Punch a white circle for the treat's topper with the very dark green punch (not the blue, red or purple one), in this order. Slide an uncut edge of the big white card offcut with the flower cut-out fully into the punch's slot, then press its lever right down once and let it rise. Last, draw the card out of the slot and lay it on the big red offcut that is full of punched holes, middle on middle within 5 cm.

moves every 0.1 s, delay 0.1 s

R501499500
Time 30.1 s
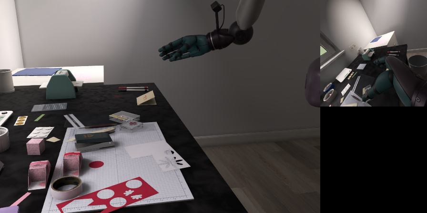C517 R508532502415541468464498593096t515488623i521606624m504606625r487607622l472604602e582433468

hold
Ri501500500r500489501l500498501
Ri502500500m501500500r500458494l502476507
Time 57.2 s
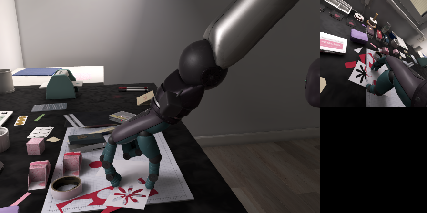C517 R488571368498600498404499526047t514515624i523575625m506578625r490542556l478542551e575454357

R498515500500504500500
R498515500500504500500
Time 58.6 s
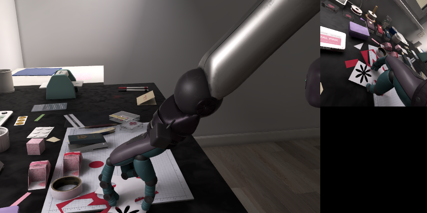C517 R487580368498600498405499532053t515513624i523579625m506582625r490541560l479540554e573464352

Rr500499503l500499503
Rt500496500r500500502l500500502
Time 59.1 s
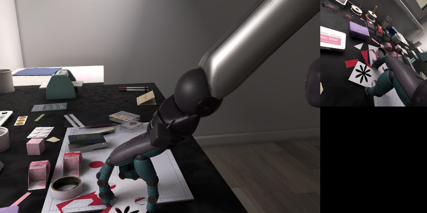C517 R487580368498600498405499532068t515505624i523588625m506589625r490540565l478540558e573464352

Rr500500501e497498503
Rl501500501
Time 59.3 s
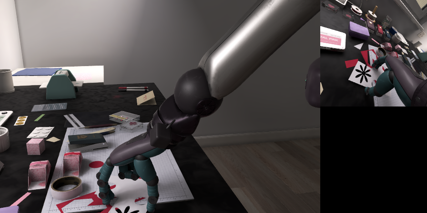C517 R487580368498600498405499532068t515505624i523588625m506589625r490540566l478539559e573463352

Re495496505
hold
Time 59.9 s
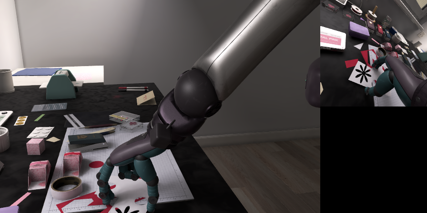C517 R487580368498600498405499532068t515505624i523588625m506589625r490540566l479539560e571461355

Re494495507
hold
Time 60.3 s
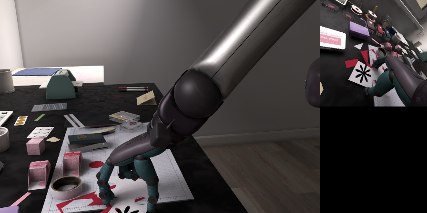C517 R487580368498600498405499532068t515505624i523588625m506589625r490540566l479539560e570460356

hold
Re490492513
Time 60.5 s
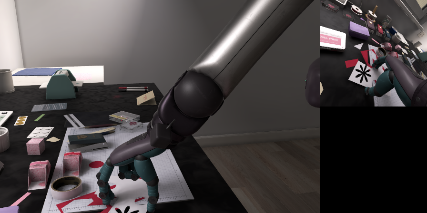C517 R487580368498600498405499532068t515505624i523588625m506589625r490540566l479539560e569459358

hold
Re487490518
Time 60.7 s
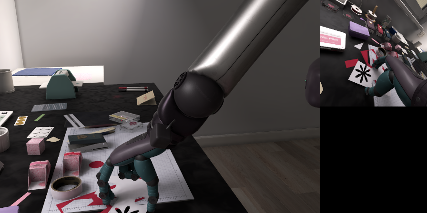C517 R487580368498600498405499532068t515505624i523588625m506589625r490540566l479539560e567458360

Re483489522
Re479487528
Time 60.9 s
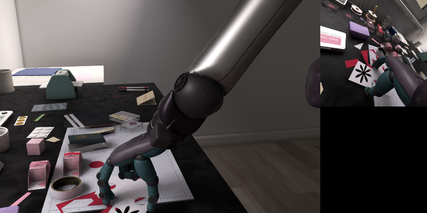C517 R487580368498600498405499532068t515505624i523588625m506589625r490540566l479539560e565456363

Re478488532
R501493500
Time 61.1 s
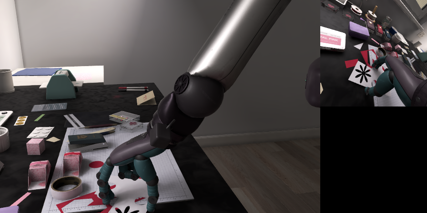C517 R487580368498600498405499532068t515505624i523588625m506589625r490540566l479539560e561454368

R501484500
R503474501500500501500e504480515
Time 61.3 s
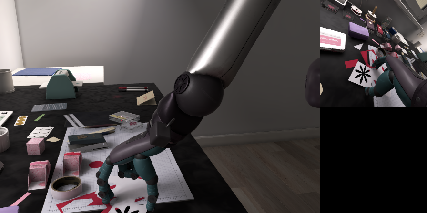C517 R487578368498600498405498532068t515505624i523588625m506589625r490540566l479539560e560451372

R504468501502500504500e513477509
R507464502503500508500e522478499
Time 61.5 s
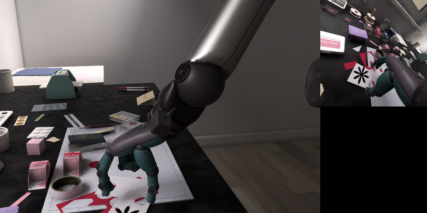C517 R487573369496600498405497532068t515505624i523588625m506589625r490540566l479539560e562447375

R509463501505500511500e529481491
R510463502506500512500e532483489
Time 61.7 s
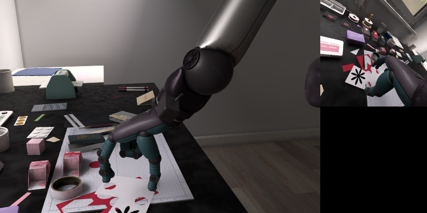C517 R488566369489599501406490532068t515505624i523588625m506589625r490540566l479539560e567443373

R510463502506500513500e531484491
R511464503506500513500
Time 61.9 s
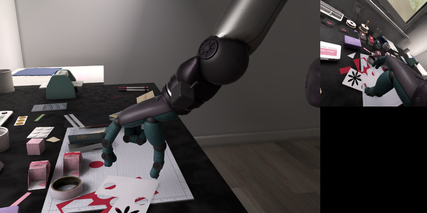C517 R489559369482598505407481531068t515505624i523588625m506589625r490540566l479539560e573440372

R510464503506501513500
R508473502504501510500
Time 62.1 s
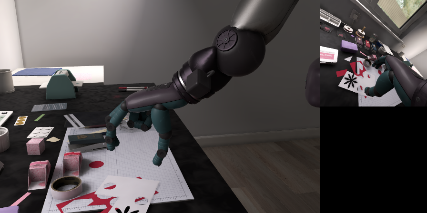C517 R491553370474596508409472531068t515505624i523588625m506589625r490540566l479539560e578437371

R504485501
R502495501501500502500
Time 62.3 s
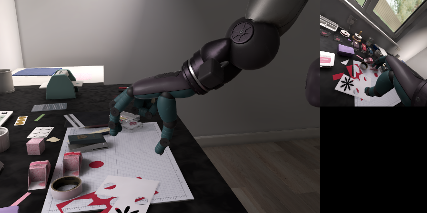C517 R492549370469595510410468531068t515505624i523588625m506589625r490540566l479539560e580435371

hold
hold
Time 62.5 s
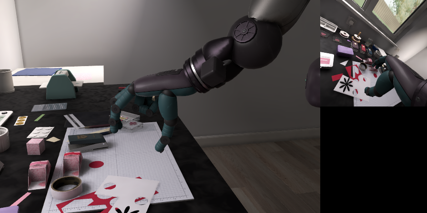C517 R492549370469594510411467530068t515505624i523588625m506589625r490540566l479539560e580435371

hold
hold
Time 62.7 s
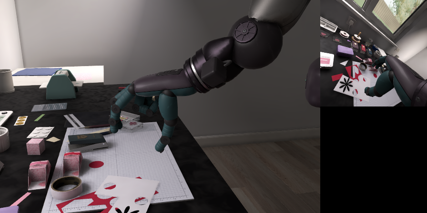C517 R492549370469594511411467530068t515505624i523588625m506589625r490540566l479539560e580435371

hold
hold
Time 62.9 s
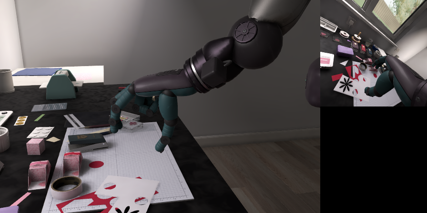C517 R492549370469594511410467530068t515505624i523588625m506589625r490540566l479539560e580435371

hold
hold
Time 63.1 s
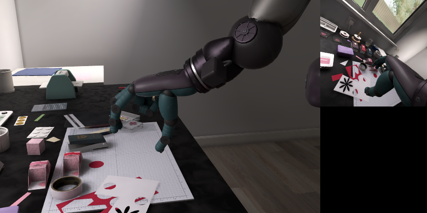C517 R492549370469594511410467530068t515505624i523588625m506589625r490540566l479539560e580435371

done
